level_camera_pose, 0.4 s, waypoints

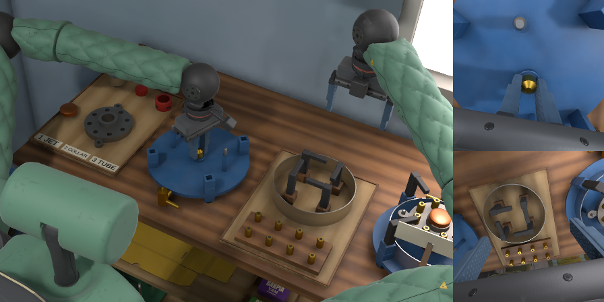R 317 930 1113, 0 100 0, 88 0 -47, 110. L -21 1133 1198, 0 100 0, -75 0 -67, 20. Camera 1188, 3 69 73, 100 -4 0
R579733528500600500588500453110 L495783550500600500425500433020

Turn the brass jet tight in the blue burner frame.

L495783550501600500400501499000
